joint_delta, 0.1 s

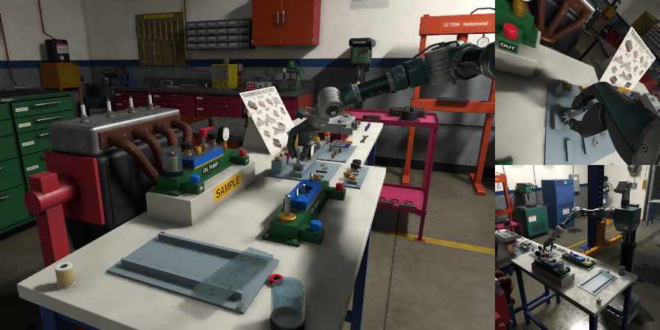R joints 89 69 -111 81 -125 43 -117, 606 -485 75, 5 -3 -100, 87 -49 5, 22, tips 15 29 124, 24 65 125, 6 65 126, -10 40 65, -22 39 59. Torso joints 729. Base. Camera 268 651 392, 41 -87 -28, -91 -42 -1

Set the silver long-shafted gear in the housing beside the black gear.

R500500500501499500500499t500502500i500498500m500497500r500500500l500500500
